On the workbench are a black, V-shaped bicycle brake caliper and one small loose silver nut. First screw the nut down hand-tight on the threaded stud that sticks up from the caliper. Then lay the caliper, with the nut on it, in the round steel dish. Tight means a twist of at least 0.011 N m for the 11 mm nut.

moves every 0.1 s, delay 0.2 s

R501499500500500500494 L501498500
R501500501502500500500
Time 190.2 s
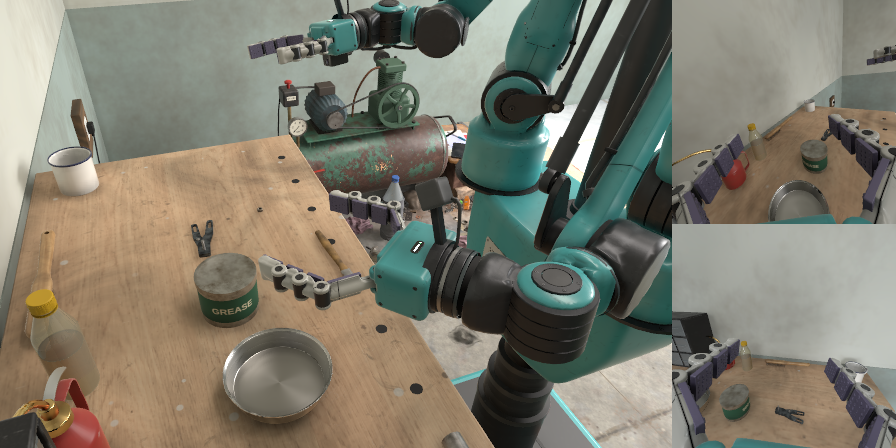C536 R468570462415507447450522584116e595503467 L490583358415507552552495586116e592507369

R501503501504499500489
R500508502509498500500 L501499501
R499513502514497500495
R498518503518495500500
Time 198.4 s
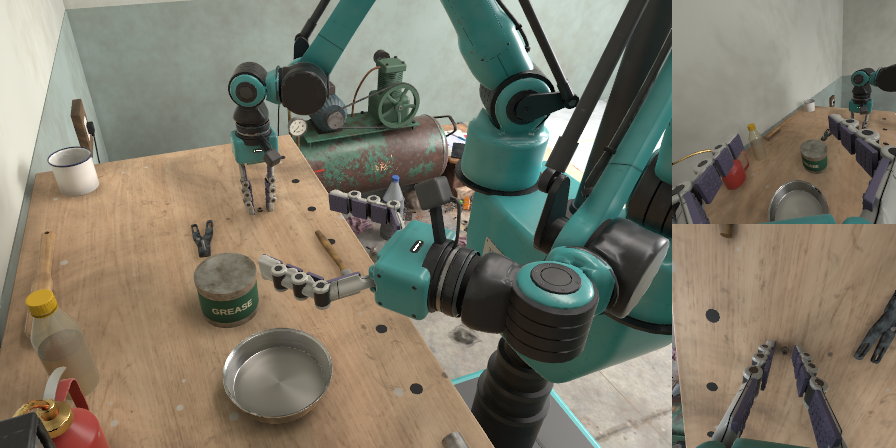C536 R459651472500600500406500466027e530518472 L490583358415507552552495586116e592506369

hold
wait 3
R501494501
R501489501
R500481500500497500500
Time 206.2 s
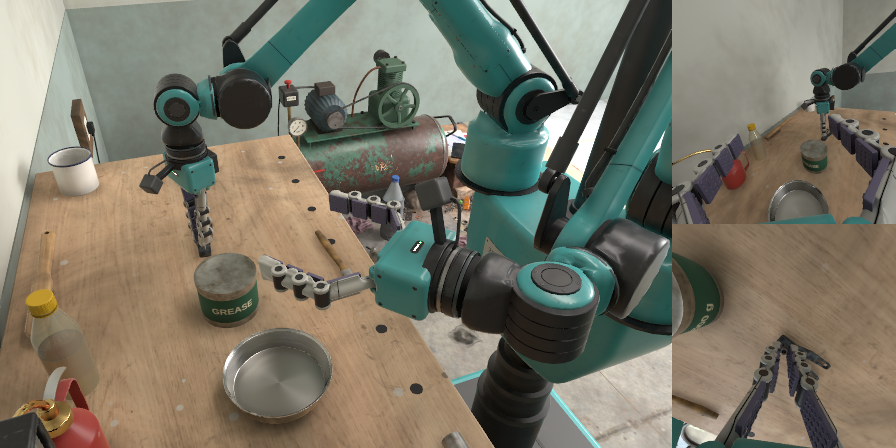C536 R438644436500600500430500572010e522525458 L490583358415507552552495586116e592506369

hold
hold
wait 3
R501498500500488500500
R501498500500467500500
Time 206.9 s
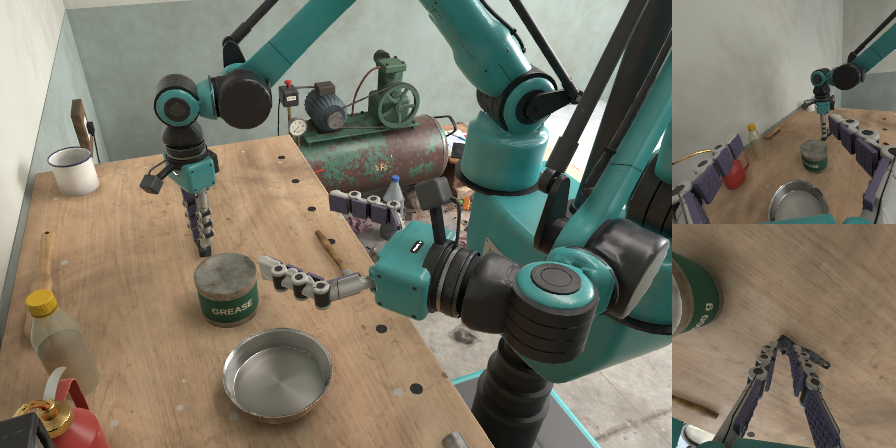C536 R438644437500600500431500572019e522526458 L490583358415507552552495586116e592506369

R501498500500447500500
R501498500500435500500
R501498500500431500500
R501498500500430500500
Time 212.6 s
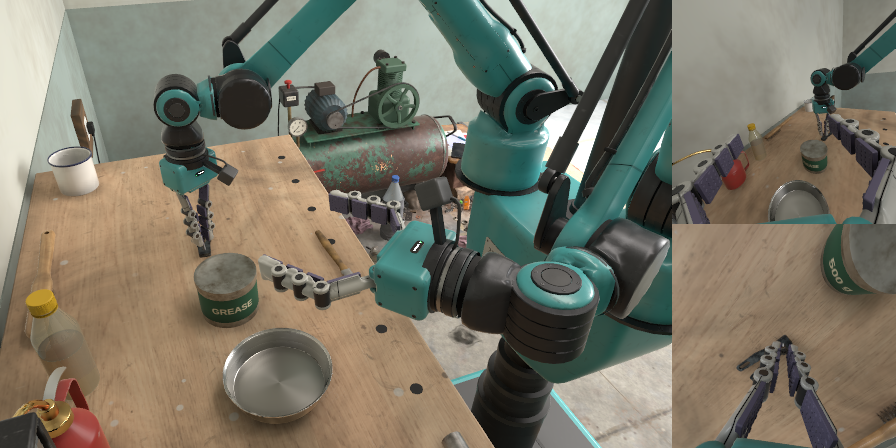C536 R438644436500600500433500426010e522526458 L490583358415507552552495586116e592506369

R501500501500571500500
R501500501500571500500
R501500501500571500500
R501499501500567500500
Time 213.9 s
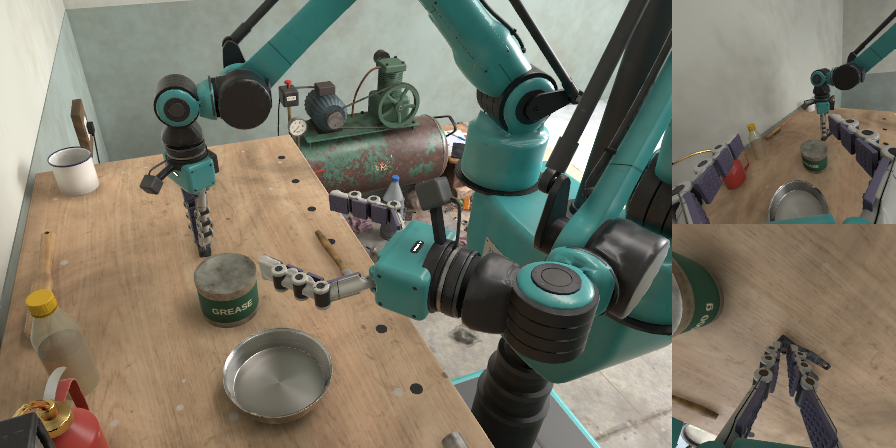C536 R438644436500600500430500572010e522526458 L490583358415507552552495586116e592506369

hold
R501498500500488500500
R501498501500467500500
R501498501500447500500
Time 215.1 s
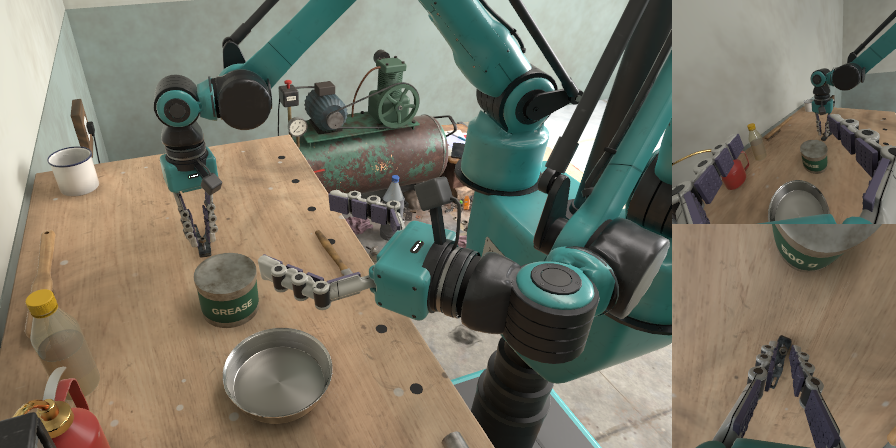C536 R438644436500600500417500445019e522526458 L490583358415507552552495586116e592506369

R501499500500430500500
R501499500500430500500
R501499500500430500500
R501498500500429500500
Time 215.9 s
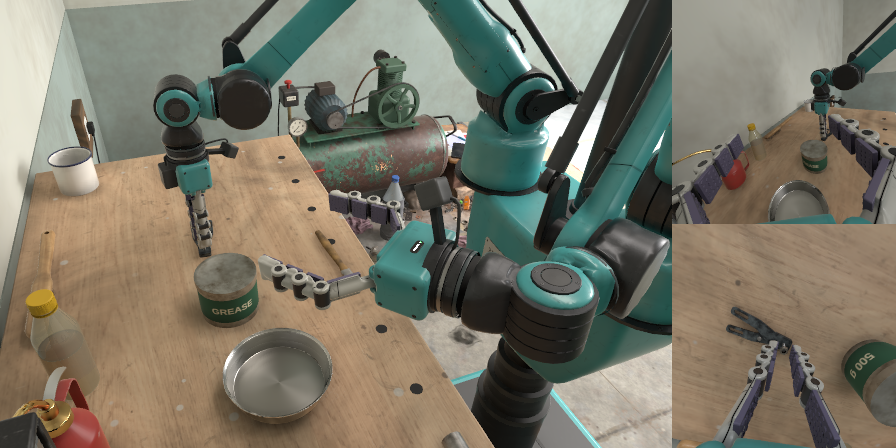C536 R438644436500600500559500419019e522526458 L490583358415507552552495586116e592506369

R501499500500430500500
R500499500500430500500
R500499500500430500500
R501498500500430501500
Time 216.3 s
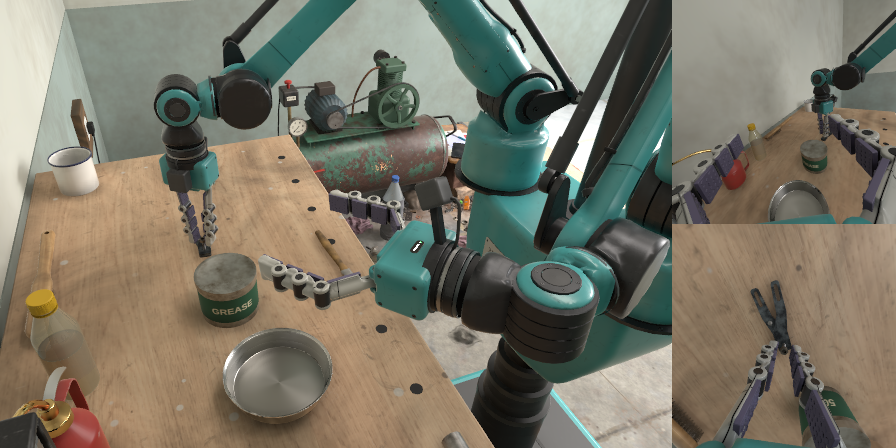C536 R438644436500600500599500486019e522526458 L490583358415507552552495586116e592506369

R501498501500430501500
R501498501500430501500
R501498501500430500500
R501499500500441500500
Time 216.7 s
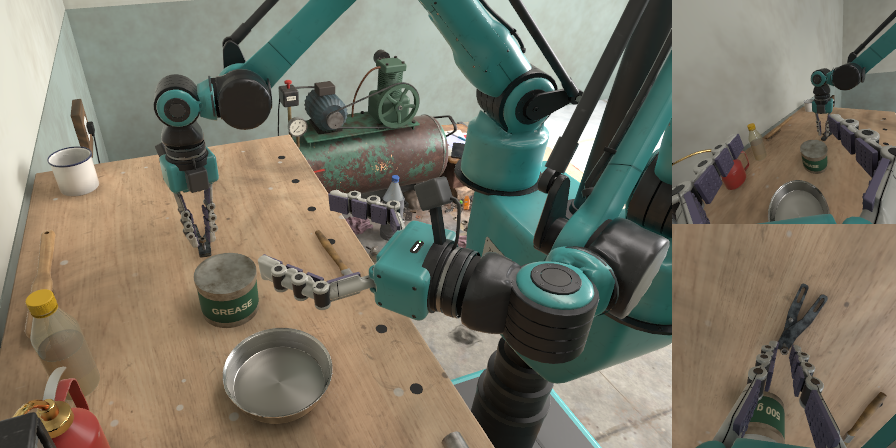C536 R438644436500600500579500562019e522526458 L490583358415507552552495586116e592506369

R501499500500463500500
hold
hold
hold
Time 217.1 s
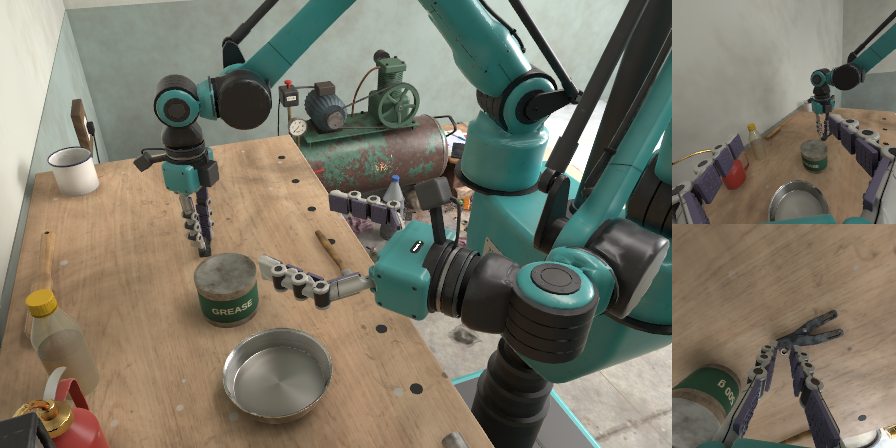C536 R438644436500600500530500596019e522526458 L490583358415507552552495586116e592506369

hold
R501498500500500500489
hold
hold
hold
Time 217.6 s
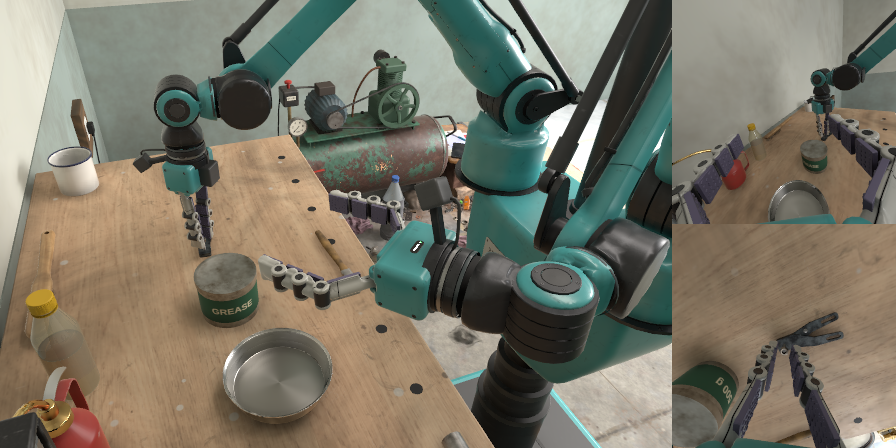C536 R438644436500600500528500596019e522526458 L490583358415507552552495586116e592506369

R501498501500504500500
R501499501500522500497
R501499501500544500500
R501500501500560500500
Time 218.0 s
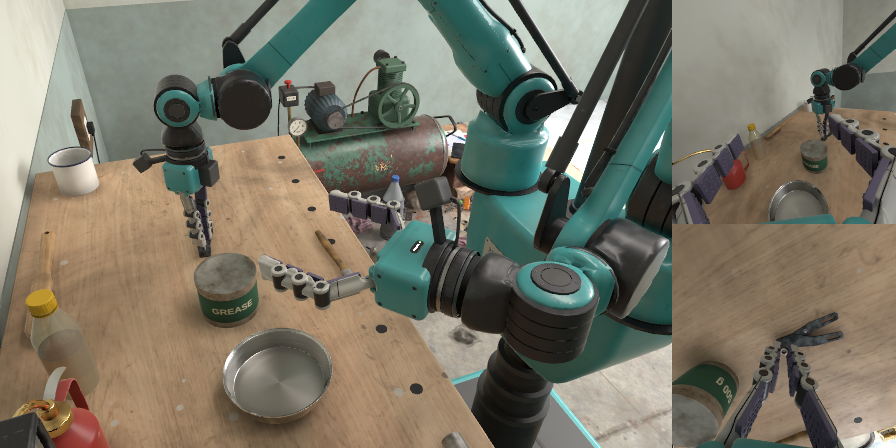C536 R438644436500600500528500596010e522526458 L490583358415507552552495586116e592506369

R501500501500567500500
R501500501500569500500
R501500501500570500500
R500500501500570500500
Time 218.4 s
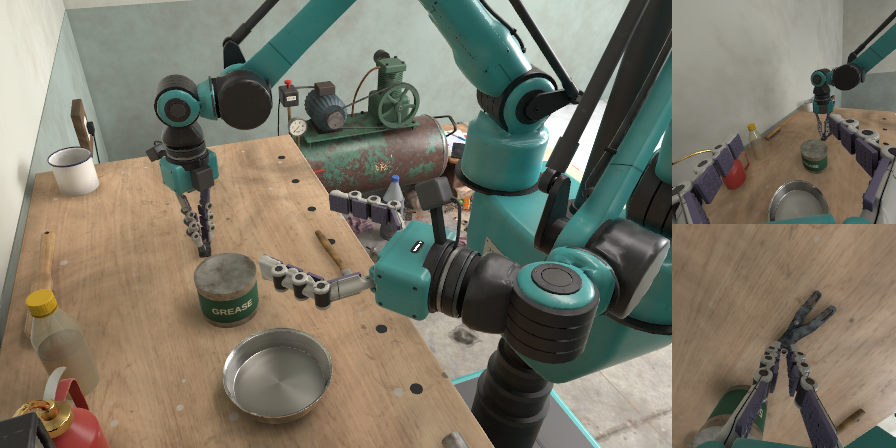C536 R438644436500600500576500565010e522526458 L490583358415507552552495586116e592506369

R500500500500570499500
R500500500500570499500
R500500501500570499500
R501500501500571500500
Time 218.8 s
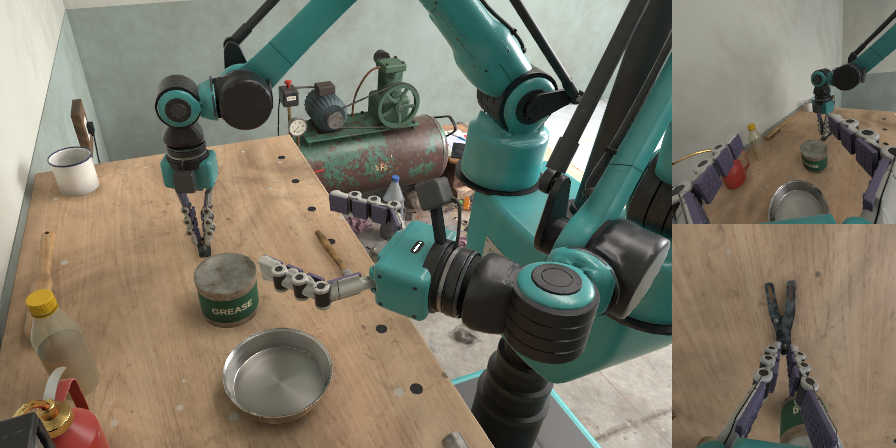C536 R438644436500600500600500491010e522526458 L490583358415507552552495586116e592506369

R501500501500571500500
R501500501500570500500
R500500501500570500500
R500500501500570500500
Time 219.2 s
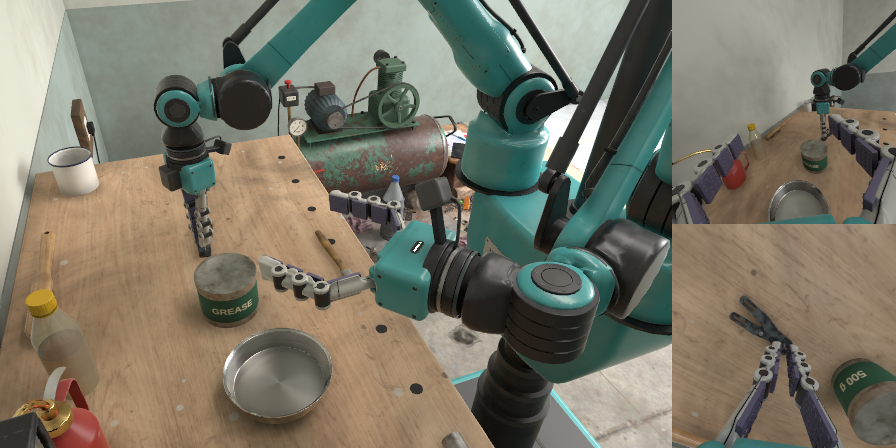C536 R438644436500600500562500421010e522526458 L490583358415507552552495586116e592506369

R500500501500570500500
R501500501500570500500
R501500501500570500500
R501500501500570500500
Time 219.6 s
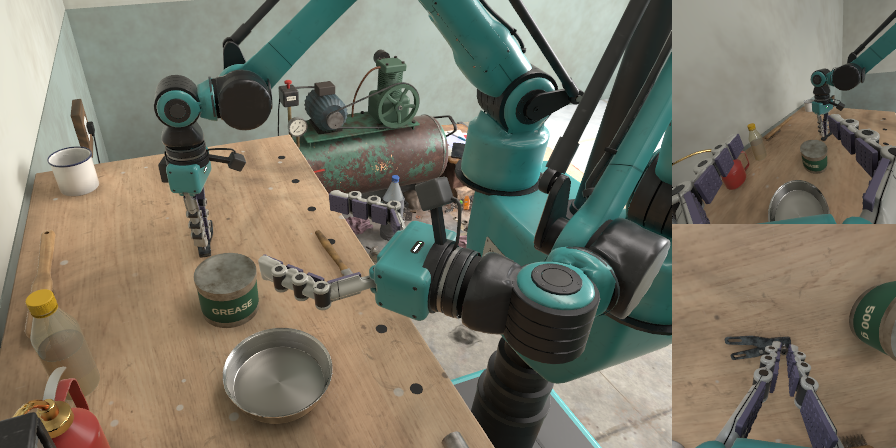C536 R438644436500600500487500401010e522526458 L490583358415507552552495586116e592506369

R501500501500570500500
R501500501500571500500
R501500501500571500500
R501500501500570500500
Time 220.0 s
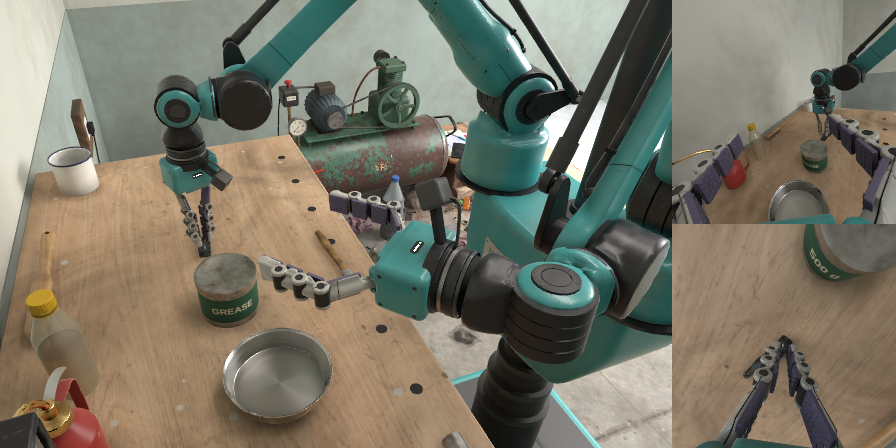C536 R438644436500600500419500441010e522526458 L490583358415507552552495586116e592506369

R501500501500570500500
R501499501500570500500
R501499501500567500500
R501499501500548500500
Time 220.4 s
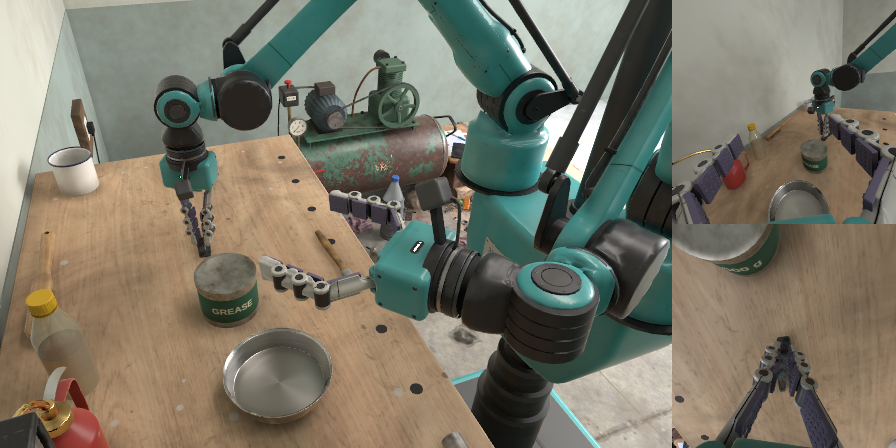C536 R438644436500600500402500517010e522526458 L490583358415507552552495586116e592506369

hold
R501499501500510500500
hold
hold
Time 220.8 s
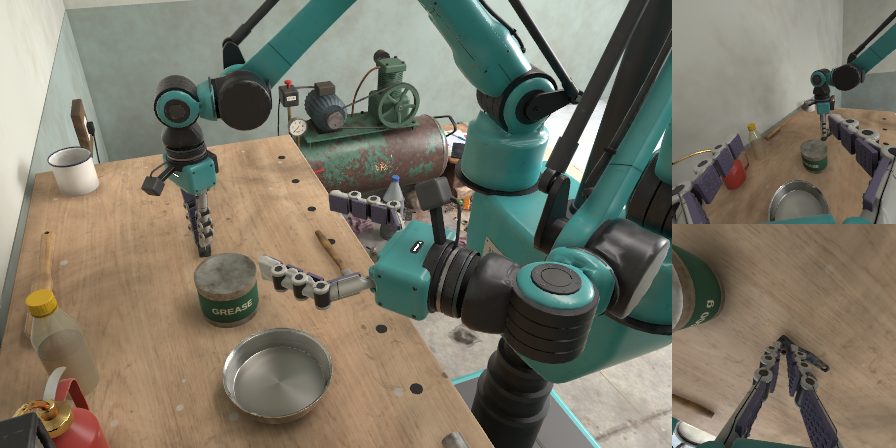C536 R438644436500600500429500570010e522526458 L490583358415507552552495586116e592506369

hold
R500499500500500500509
hold
hold
R501498500
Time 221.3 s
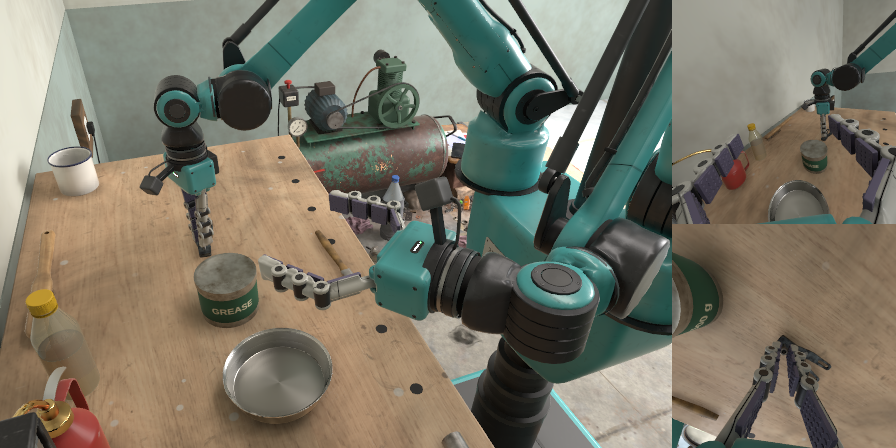C536 R438644436500600500431500572010e522526458 L490583358415507552552495586116e592506369

R501498500500487500500
R501498500500466500500
R501498501500446501500
R501498501500435501500
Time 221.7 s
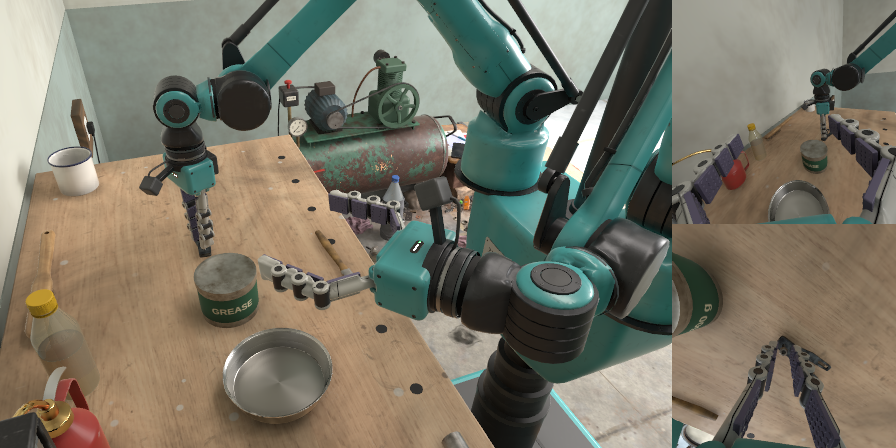C536 R438645436500600500429500570019e522526458 L490583358415507552552495586116e592506369

R501498501500432500500
R501498500500431500500
R501498500500430500500
R501498500500430500500
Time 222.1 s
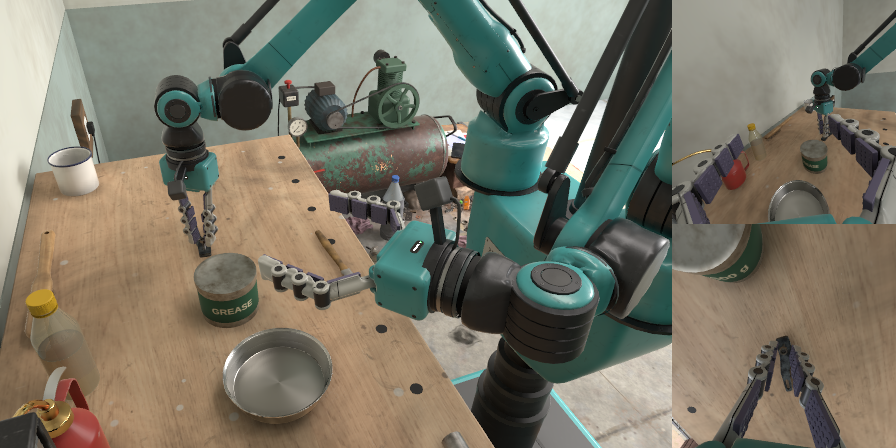C536 R438644436500600500401500512019e522526458 L490583358415507552552495586116e592506369

R501498501500430500500
R501499501500430500500
R501499501500430500500
R501499500500429500500
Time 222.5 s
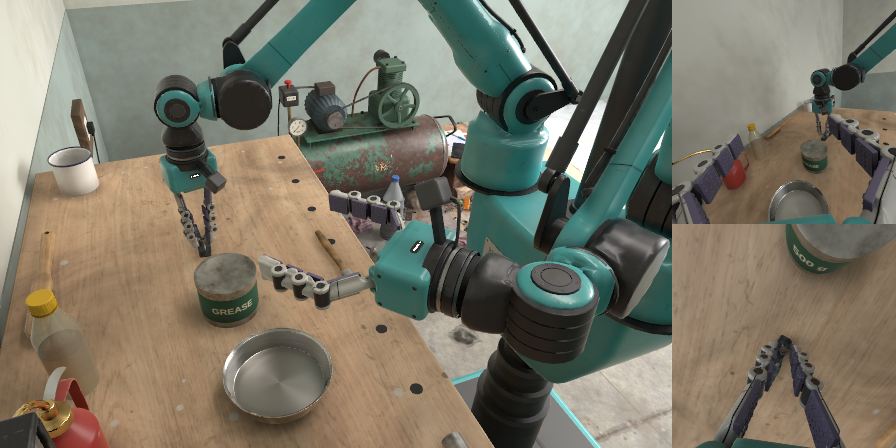C536 R438644436500600500423500437019e522526458 L490583358415507552552495586116e592506369

R501498500500429500500
R501498500500430500500
R501498500500430501500
R501498500500430501500
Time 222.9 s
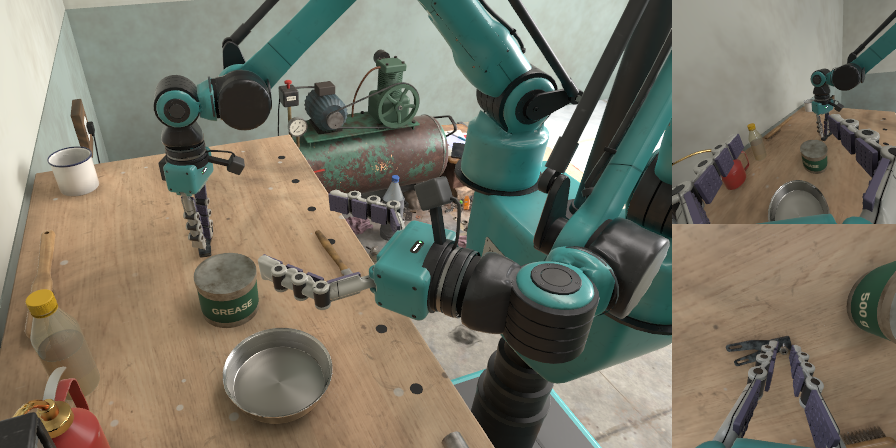C536 R438644436500600500492500400019e522526458 L490583358415507552552495586116e592506369

R501498500500430501500
R501498501500430500500
R501498501500430500500
R501498501500430500500
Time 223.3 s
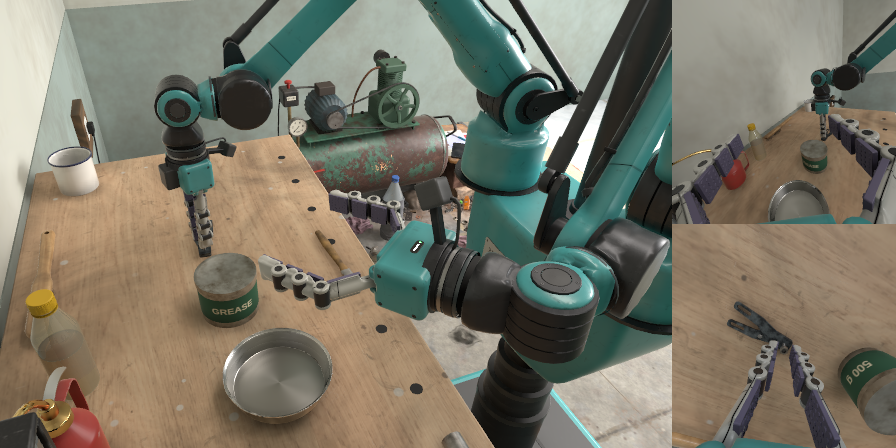C536 R438644436500600500566500425019e522526458 L490583358415507552552495586116e592506369

R501498500500430500500
R501498500500430501500
R501499500500430501500
R501499501500429501500
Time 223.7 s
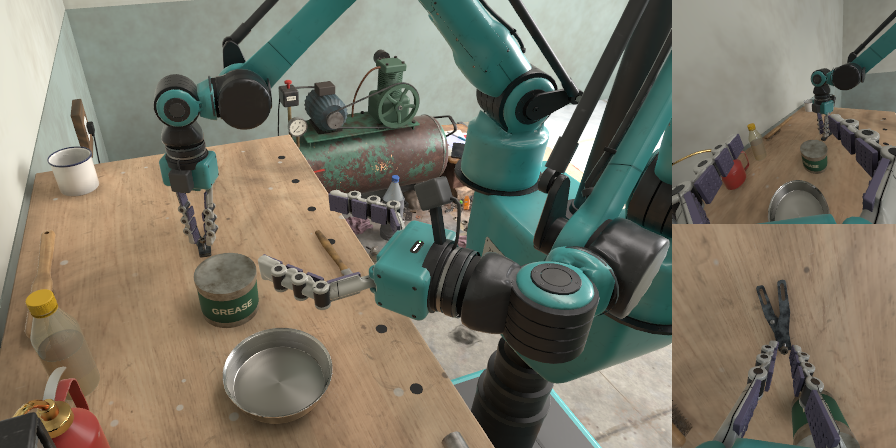C536 R438644436500600500600500496019e522526458 L490583358415507552552495586116e592506369

R501498501500429500500
R500498501500430500500
R500498500500442500500
R501499500500463500500
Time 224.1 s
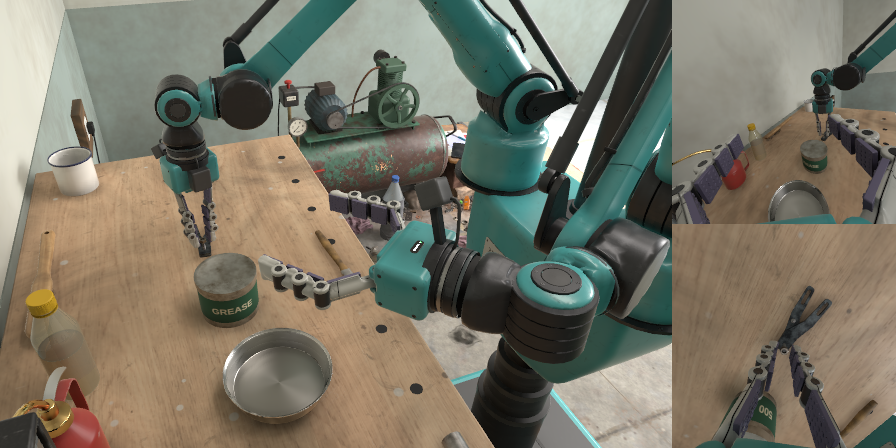C536 R438644436500600500572500570019e522526458 L490583358415507552552495586116e592506369

hold
hold
hold
hold
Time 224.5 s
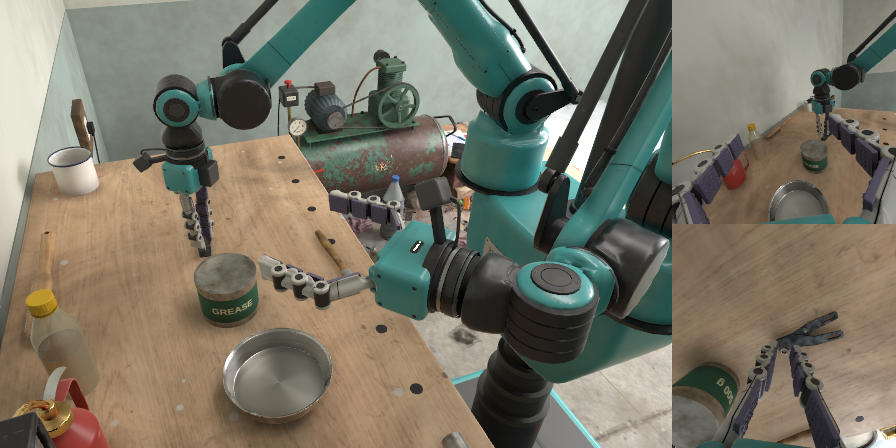C536 R438644436500600500528500596019e522526458 L490583358415507552552495586116e592506369

R500498500500500501489
hold
hold
R501498501
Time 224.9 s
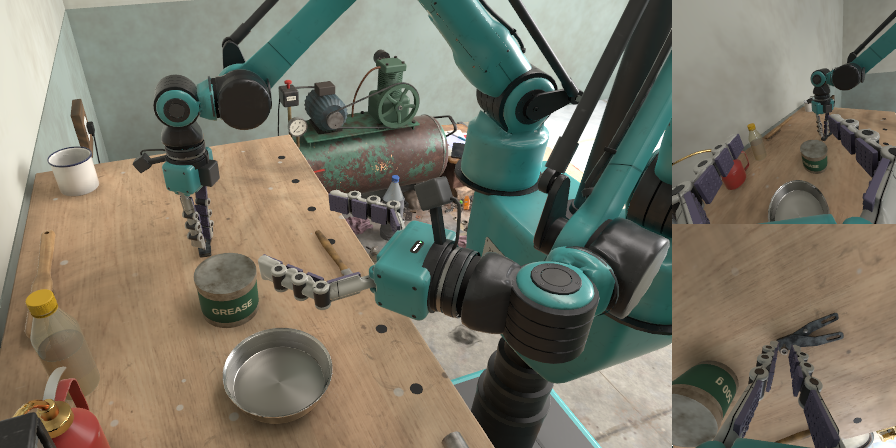C536 R438644436500600500527500596011e522526458 L490583358415507552552495586116e592506369

R501498501500504500500
R501499501500523500497
R501499501500544500500
R501499500500560500500
R501499500500567499500
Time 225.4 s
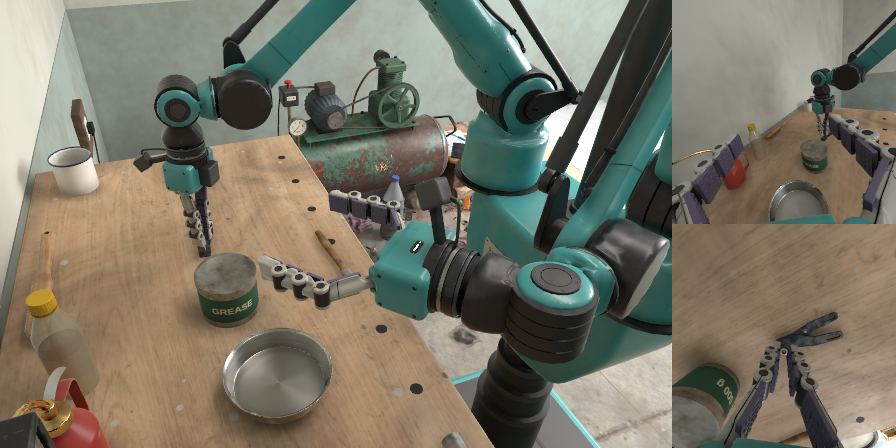C536 R438644436500600500534500594010e522526458 L490583358415507552552495586116e592506369

R501500500500570499500
R501500500500570500500
R501500500500570500500
R501500500500570500500
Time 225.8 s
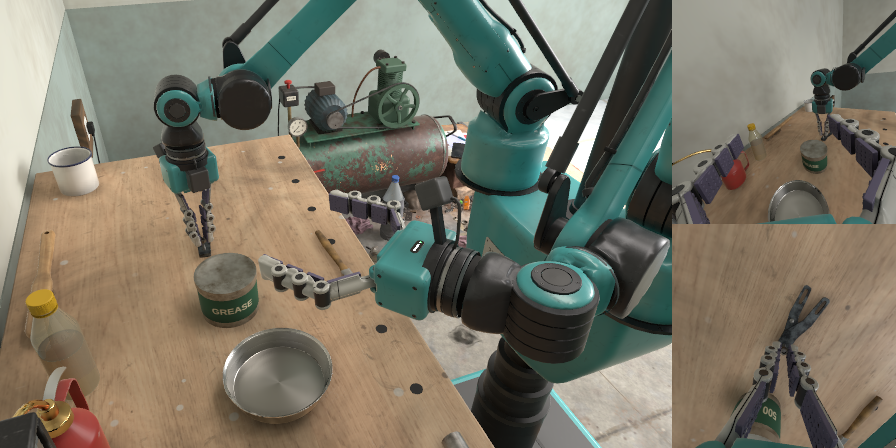C536 R438644436500600500587500549010e522526458 L490583358415507552552495586116e592506369

R501500500500570500500
R501500500500570500500
R500500500500570500500
R500500500499570500500
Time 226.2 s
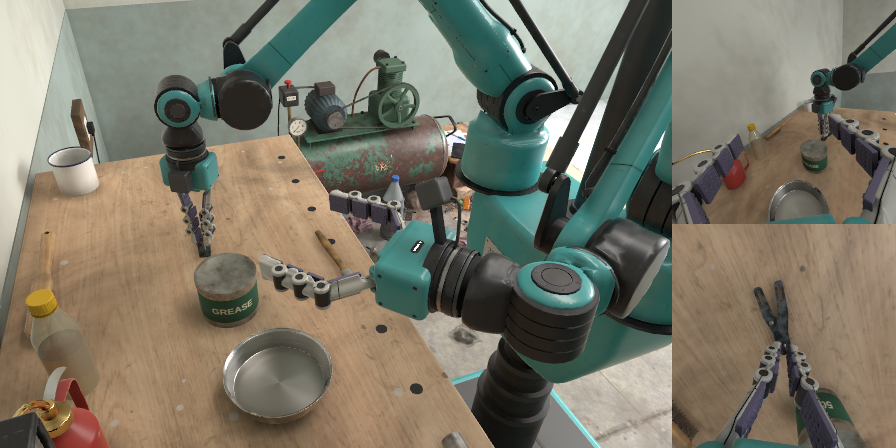C536 R438644436500600500596500471010e522526458 L490583358415507552552495586116e592506369

R500500500499571500500
R500500501499571500500
R501500501500570500500
R500500501500570500500
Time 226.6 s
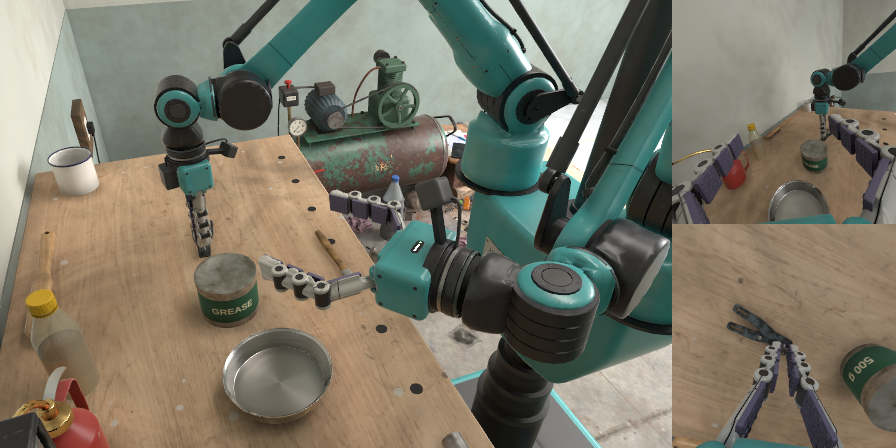C536 R438644436500600500545500411010e522526458 L490583358415507552552495586116e592506369

R500500501500570500500
R500500501500570500500
R501500501500570500500
R501500501500570500500
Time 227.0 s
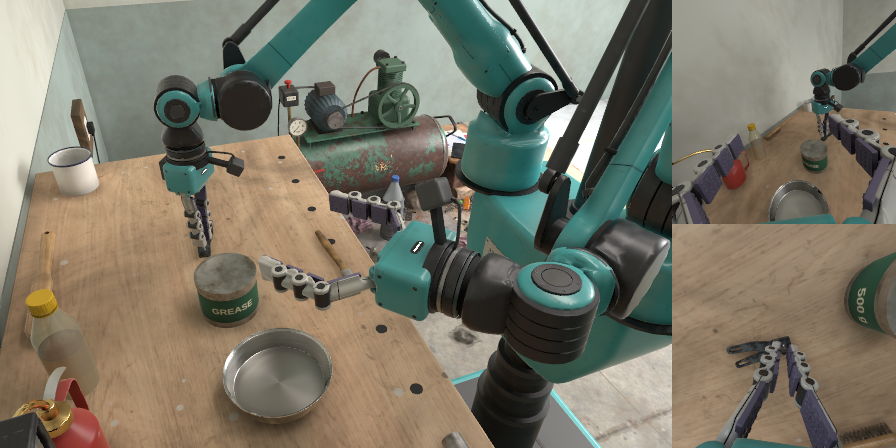C536 R438644436500600500467500406010e522526458 L490583358415507552552495586116e592506369

R501500501500571500500
R501500501500571500500
R501500501500570500500
R501500501500570500500
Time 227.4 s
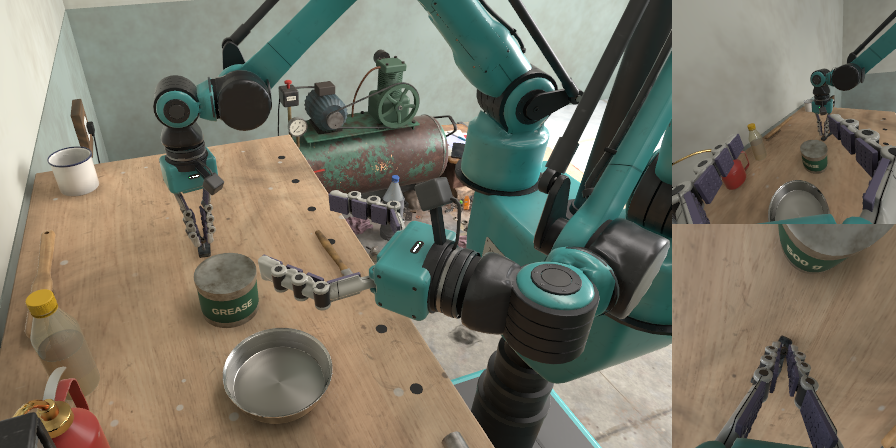C536 R438644436500600500409500458010e522526457 L490583358415507552552495586116e592506369

R501499501500570500500
R501499501500567500500
R501499501500548500500
hold
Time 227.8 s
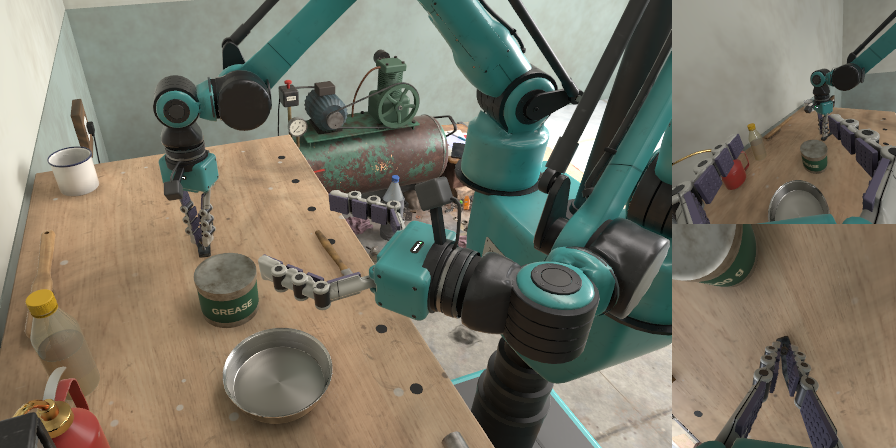C536 R438644436500600500407500537010e522526458 L490583358415507552552495586116e592506369

R501498501500510500500
hold
hold
hold
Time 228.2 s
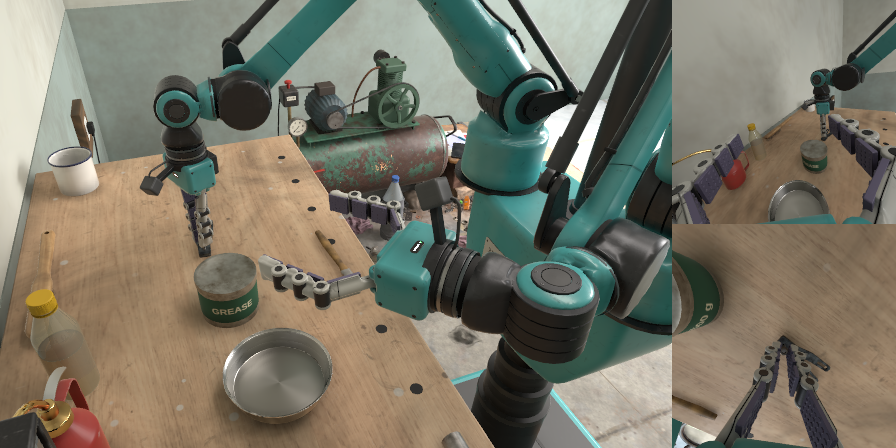C536 R438644436500600500430500572010e522526458 L490583358415507552552495586116e592506369

R501498501500499500509
hold
hold
R501499500
R501499500500488501500
